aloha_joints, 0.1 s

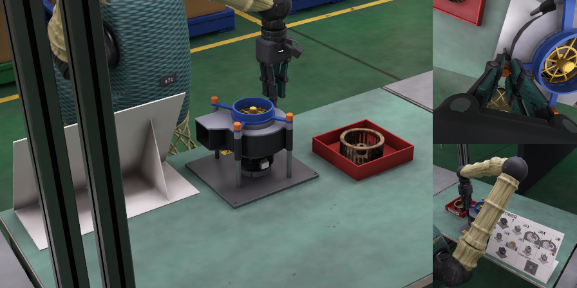R joints 140 18 56 112 -47 -65 75, 595 55 196, 0 0 -100, -11 -99 0, 13. Torso joints 508. Base. Camera 1816 -1129 987, -68 55 -49, 65 76 -4
[2.448, 0.306, 0.972, 1.946, -0.817, -1.135, 1.309, 0.12, 0.508, 0.000, 0.000, 0.000]

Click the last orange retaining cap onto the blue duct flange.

[2.449, 0.307, 0.974, 1.942, -0.813, -1.140, 1.306, 0.29, 0.508, 0.000, 0.000, 0.000]
